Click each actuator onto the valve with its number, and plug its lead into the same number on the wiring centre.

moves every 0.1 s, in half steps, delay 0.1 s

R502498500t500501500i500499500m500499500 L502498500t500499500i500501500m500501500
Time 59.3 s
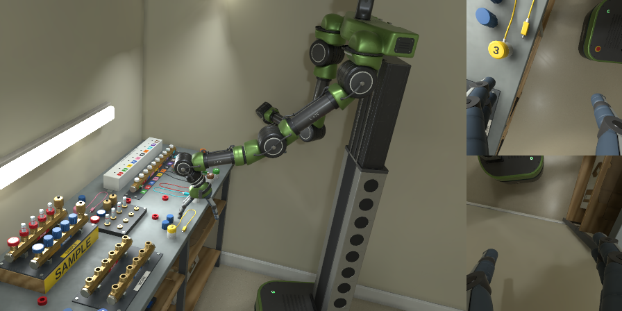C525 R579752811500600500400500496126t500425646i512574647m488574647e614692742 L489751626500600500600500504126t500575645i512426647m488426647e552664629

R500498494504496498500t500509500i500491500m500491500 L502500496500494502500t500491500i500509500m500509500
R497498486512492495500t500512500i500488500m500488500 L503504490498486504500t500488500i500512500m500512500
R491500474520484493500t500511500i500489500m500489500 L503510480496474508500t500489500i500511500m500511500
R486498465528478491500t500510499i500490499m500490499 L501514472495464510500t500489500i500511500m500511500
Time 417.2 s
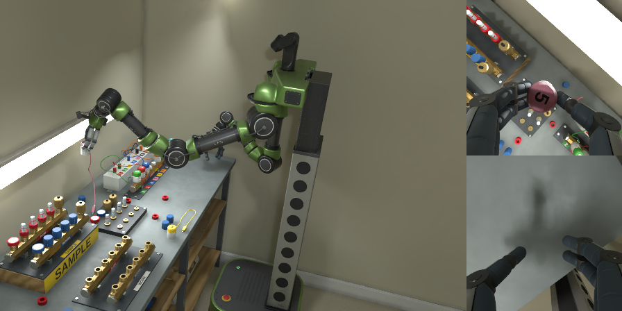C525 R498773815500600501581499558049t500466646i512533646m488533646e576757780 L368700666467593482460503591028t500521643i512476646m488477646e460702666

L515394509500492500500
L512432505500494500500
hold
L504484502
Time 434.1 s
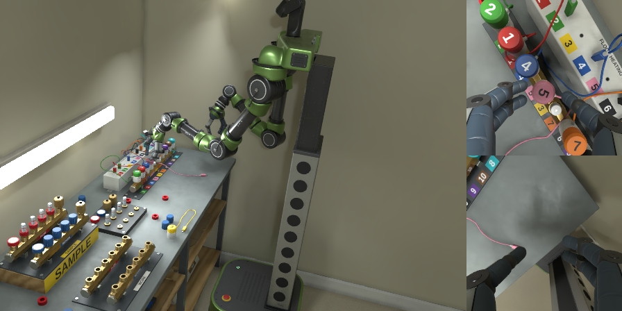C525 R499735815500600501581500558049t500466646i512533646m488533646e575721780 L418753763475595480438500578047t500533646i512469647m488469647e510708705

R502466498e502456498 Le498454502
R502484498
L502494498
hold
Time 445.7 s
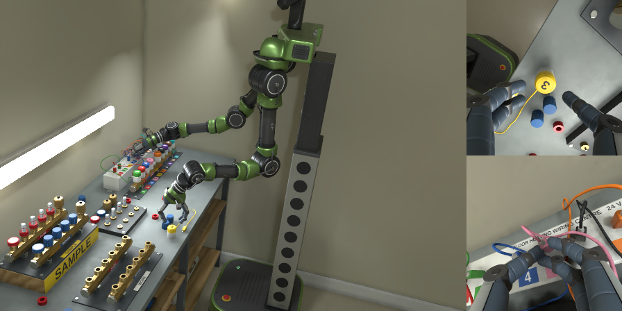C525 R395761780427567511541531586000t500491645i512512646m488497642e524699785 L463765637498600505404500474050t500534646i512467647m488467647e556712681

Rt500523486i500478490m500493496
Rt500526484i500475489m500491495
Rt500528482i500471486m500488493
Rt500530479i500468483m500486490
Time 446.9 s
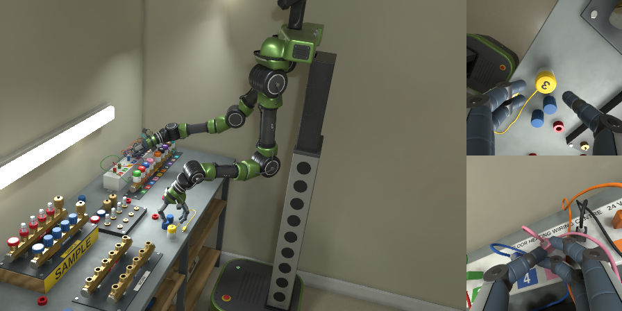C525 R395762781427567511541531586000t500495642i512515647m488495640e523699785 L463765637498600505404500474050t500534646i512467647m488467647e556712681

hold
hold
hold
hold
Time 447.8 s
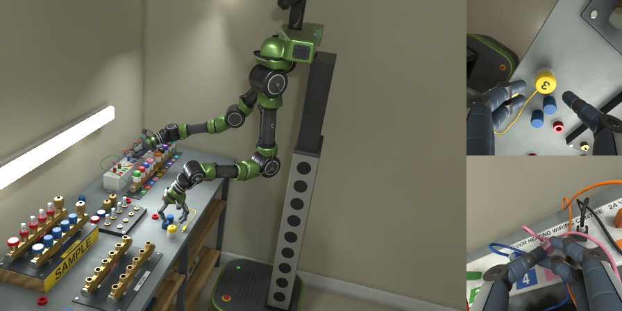C525 R394763780426567512541530586000t500495642i512515647m488497641e523698785 L463765637498600505404500474050t500534646i512467647m488467647e556712681

R504498502t500484504i500505500
R504496506t500493502i500504500m500518505
R502496508t500499500m500518505
R503494510m500519505
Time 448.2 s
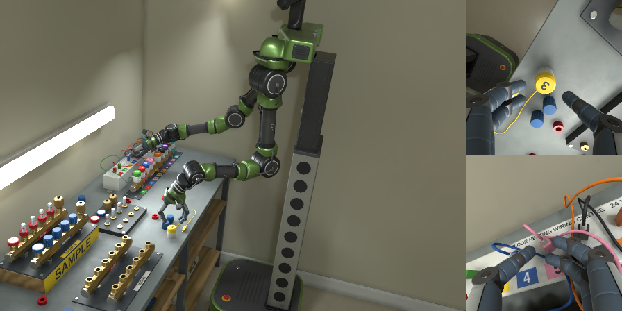C525 R395763780426567511541531586019t500478646i512520647m488508643e523699785 L463765637498600505404500474050t500534646i512467647m488467647e556712681

Ri500499500m500517504
Rm500516504
Ri500498500m500515503
Rm500514503
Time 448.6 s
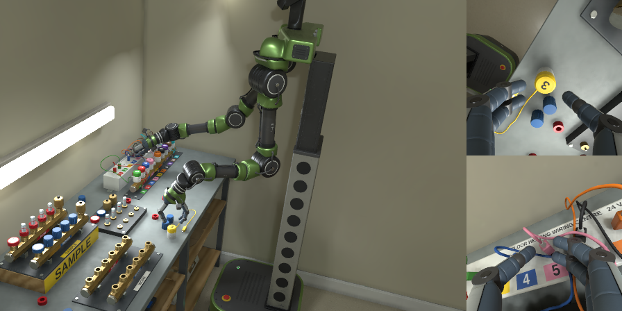C525 R394762781426567511541531586022t500479645i512520647m488518646e523699785 L463765637498600505404500474050t500534646i512467647m488467647e556712681

hold
hold
Rm500512503 L500516502
L498532502
L498546502
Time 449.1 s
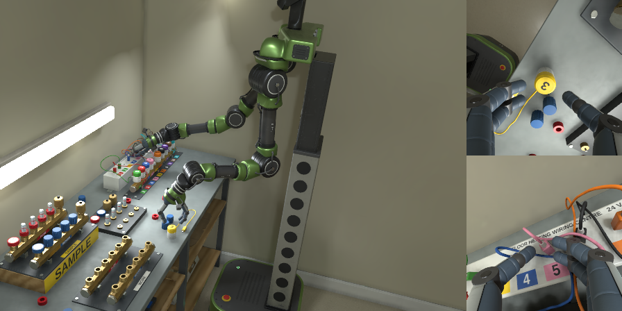C525 R395762781426567511541531586023t500479645i512519647m488520646e523699785 L463766637499600505404500474050t500534646i512467647m488467647e556712681

L498550500
Rm500511504 L500548500
L502542502
L502528502498498500500
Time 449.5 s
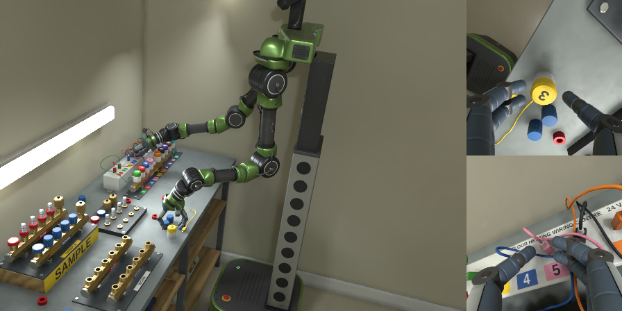C525 R395762781426567511541531586023t500479645i512519647m488520647e523699785 L462774637499600505404500474050t500534646i512467647m488467647e555712681

hold
hold
L502500502500500500500t500496500i500504500m500504500
Rm500511502 Lt500488500i500512500m500512500
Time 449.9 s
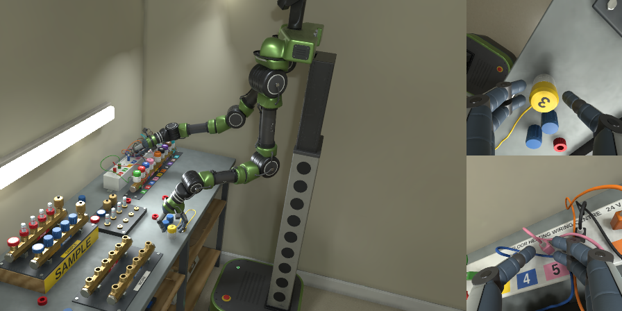C525 R395762781426567511541531586023t500479645i512519647m488519647e524699785 L462777637499600505404500473050t500534646i512467647m488467647e555712681

Lt500488500i500512500m500512500
Lt500498500i500501500m500501500
Lt500491497i500506498m500506498
Lt500477490i500517494m500517494
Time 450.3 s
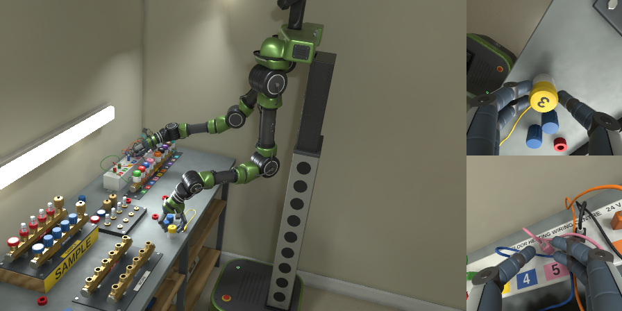C525 R395762781426567511541530586022t500479645i512519647m488519647e523699785 L463777637499600505404500473034t500526646i512475647m488475647e555712681

Lt500465481i500528488m500528488
Lt500465480i500530487m500530487
Lt500465481i500532486m500532486
Rm500510502 Lt500466482i500533486
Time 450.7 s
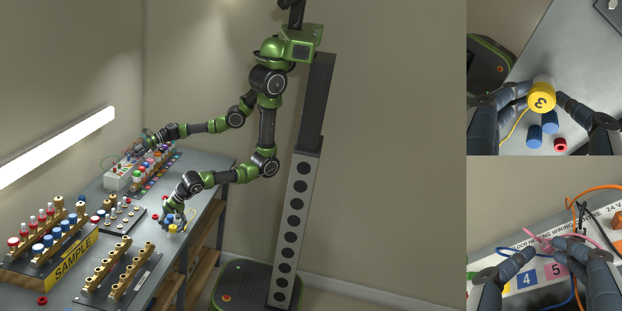C525 R395762781426567511541530586023t500479645i512519647m488519647e523699785 L463777637499600505404500473028t500521643i512476646m488476646e555712681

Lm500533486
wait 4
L500500504
hold
hold
Rm500510503
hold
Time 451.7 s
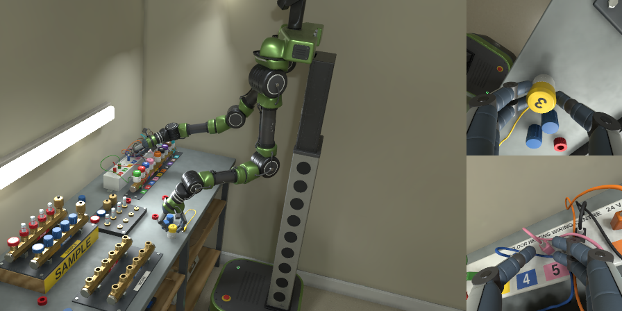C525 R395762781426567511541530586022t500479645i512519647m488519647e523699785 L462777637499600505404500473028t500521643i512476646m488476646e555712681

hold
R512480501 L502470500500506504500
R522458499 L504440500503514510500
R532434498 L504400500505524516500
R538416496t500496500i500504500m500503499 L506372502505532522500
R546404496500498500500t500488500i500513500m500505498 L506354506505538524500t500467483i500533485m500533485
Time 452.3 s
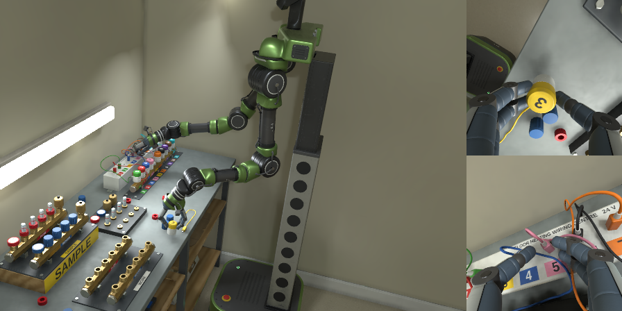C525 R396758781427567511541530586027t500479645i512519647m488528649e528702785 L462770637495600506402497478028t500521643i512476646m488476646e557712682

R554402499502498496500t500487500i500514500m500505498 L506348508507540524500
R569410510504498494500 L503346512509542522500
R587426525503498490500m500502499 L501346516509544522500
R606450544505498490500 L501346520511546519500
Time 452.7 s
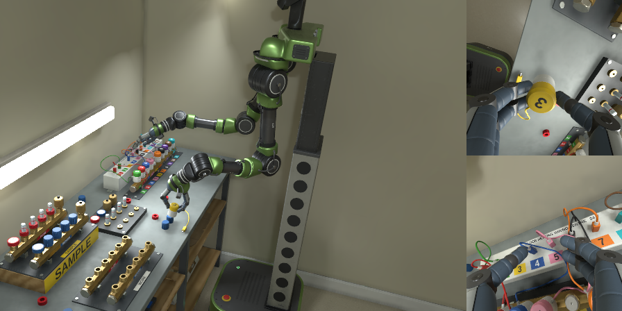C525 R404743781427568511540529587047t500468646i512531647m488532647e538706784 L463748638485598511401485498028t500521643i512476646m488476646e556712683

R621474558505496488500 L501346524513548519500
R628498567505496488500 L503348528515548517500
R628516571505496488500 L502352534517548515500
R626528573505496488500 L502358540517548513500
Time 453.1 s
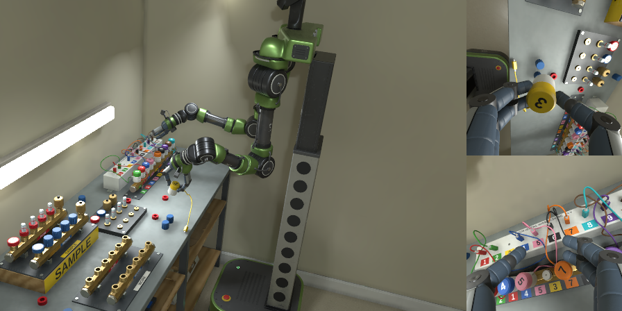C525 R421737788431572511540525588050t500466646i512533647m488533647e552710785 L462724642478595522406474520028t500521643i512476646m488476646e549713678

R624536576505496488500 L500362544519550513500
R624538576505496488500 L501366550521550511500
R624540576505496488500 L501370558521550511500
R624540576505496488500 L502374572522550509500
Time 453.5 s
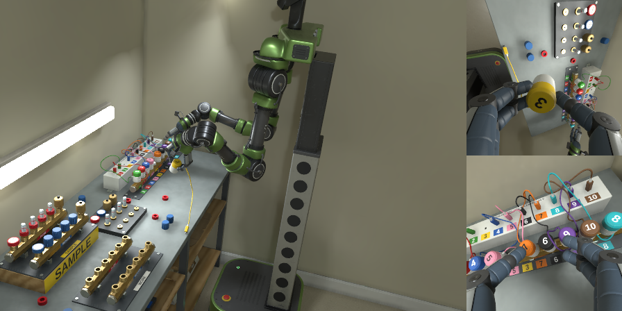C525 R440742800436576512540520590050t500466646i512533647m488533647e565713784 L462703649479591536416464541028t500521643i512476646m488476646e538712668

R624540576505496488500 L504382584520550509500
R624536576505496488500 L509392600520548509500
R620530572505496488500 L512404614520548507500
R605524561505498490500 L519422627518546507500
